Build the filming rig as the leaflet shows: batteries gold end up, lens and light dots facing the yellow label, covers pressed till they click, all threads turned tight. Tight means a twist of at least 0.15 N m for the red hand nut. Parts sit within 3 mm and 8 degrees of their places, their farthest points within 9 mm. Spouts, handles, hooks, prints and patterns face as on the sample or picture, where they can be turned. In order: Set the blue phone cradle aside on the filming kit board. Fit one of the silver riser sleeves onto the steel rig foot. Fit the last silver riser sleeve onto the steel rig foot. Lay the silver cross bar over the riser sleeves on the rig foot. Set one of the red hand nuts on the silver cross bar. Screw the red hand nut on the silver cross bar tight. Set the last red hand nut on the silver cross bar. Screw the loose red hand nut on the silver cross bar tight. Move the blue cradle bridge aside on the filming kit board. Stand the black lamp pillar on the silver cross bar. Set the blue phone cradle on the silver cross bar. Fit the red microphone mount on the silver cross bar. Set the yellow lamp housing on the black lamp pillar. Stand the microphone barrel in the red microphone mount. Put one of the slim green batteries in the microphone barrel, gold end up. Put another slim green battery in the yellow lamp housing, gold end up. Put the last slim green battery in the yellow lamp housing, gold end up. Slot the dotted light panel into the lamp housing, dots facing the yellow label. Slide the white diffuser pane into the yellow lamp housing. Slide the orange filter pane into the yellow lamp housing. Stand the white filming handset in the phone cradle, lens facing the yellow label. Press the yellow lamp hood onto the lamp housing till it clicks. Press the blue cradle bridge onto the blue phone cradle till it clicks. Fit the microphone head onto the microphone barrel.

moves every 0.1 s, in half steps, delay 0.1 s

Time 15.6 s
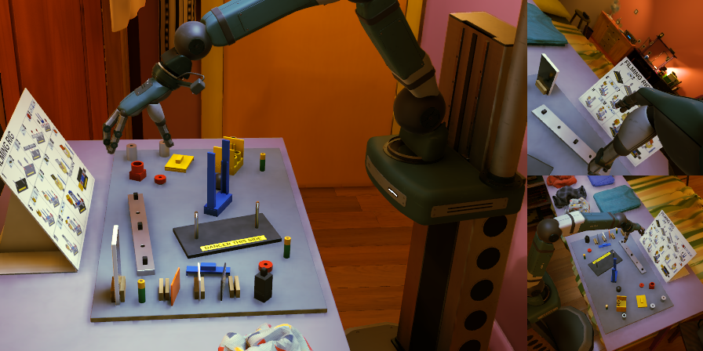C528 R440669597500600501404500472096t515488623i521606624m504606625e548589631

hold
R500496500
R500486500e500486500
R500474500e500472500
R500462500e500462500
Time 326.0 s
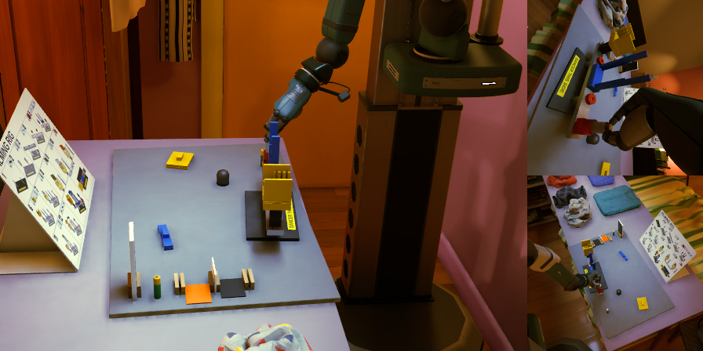C528 R507686651457587522451498413008t515530624i515561625m506545563e567556681

Ri500505500m500499508
Rm500500505
hold
Rm500500502
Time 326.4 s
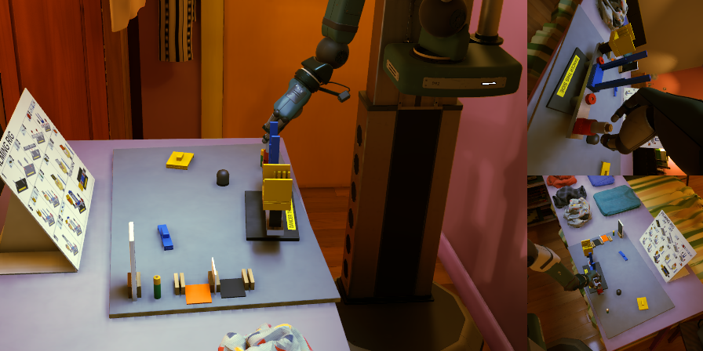C528 R507687651457587522451498413016t515525624i515569625m506544571e567556681

R500498500m500500502
R500496500m500500502
R500482500m500500502
R501472502498502501500m500500502
R499476511494510495500
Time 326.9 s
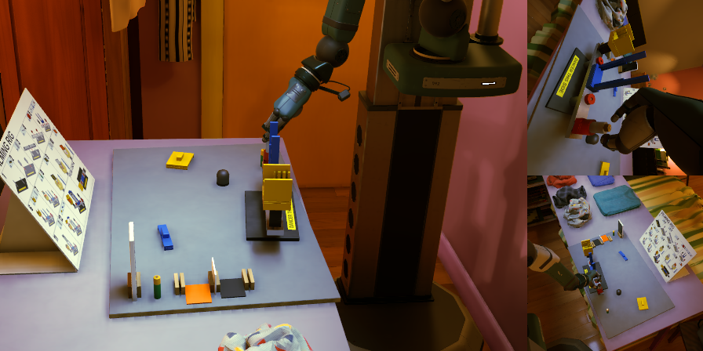C528 R507685651457587522451498413016t515525624i515569625m506544573e568555681

R497486518489518491500
R495498524486524489500
R493506527484528488500
R493512531484530488500
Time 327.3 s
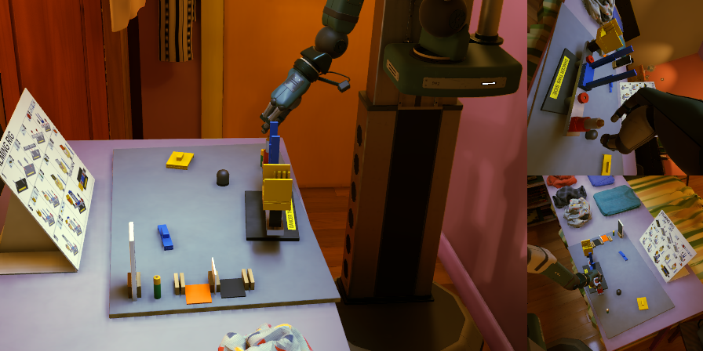C528 R507682655464591521441495419016t515525624i515569625m507543574e571552684

R493512531484530488500
R493510531484530488500
R494510531482530489500
R494512531483530491500
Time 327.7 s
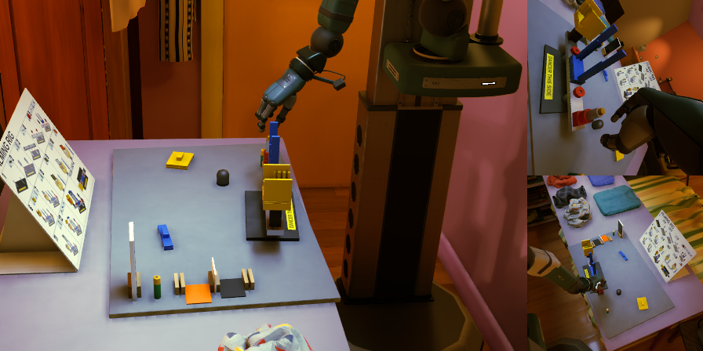C528 R506684661476596515424492435016t515525624i515569625m507543574e568553687

R494512531483530491500
R493512533485530490500
R493510533485530490500
R495510533483530491500
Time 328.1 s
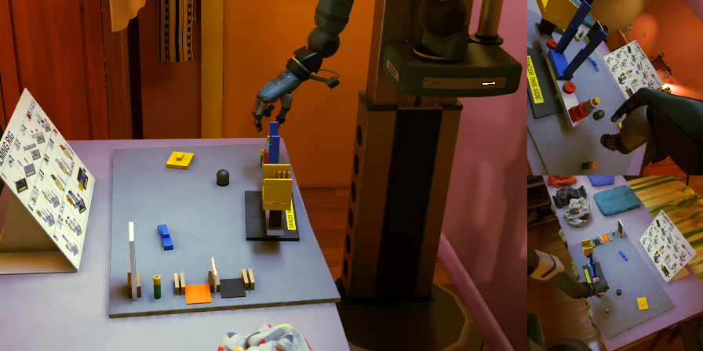C528 R506687667486599507411491455016t515525624i515569625m507543574e566554689

R495512533483532491500
R495514533483530491500
R495516533483530492500
R495518533483530492500
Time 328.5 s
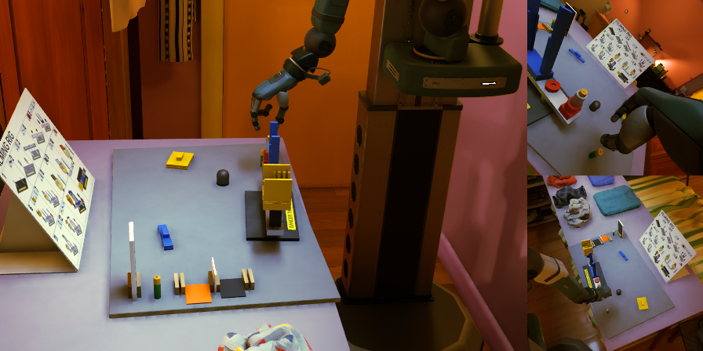C528 R505690673494600496403493478016t515525624i515569625m507543574e563556692

R496522530485530492500
R496528528486526494500
R497532526488524495500
R498538521491518496500
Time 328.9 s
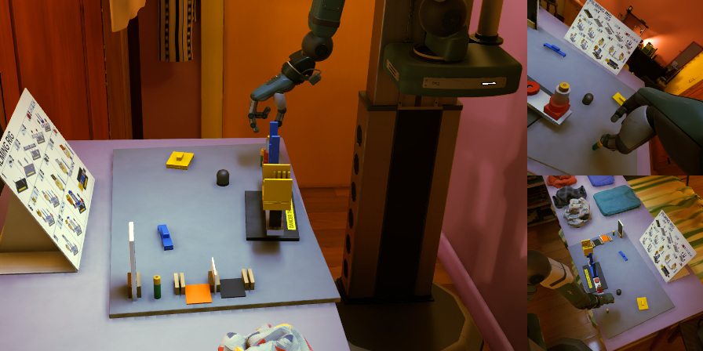C528 R504694678497599485400497500016t515525624i515569625m507543574e558559694

R498540515493514498500
R498534509496508499500
R499526504
R501514504
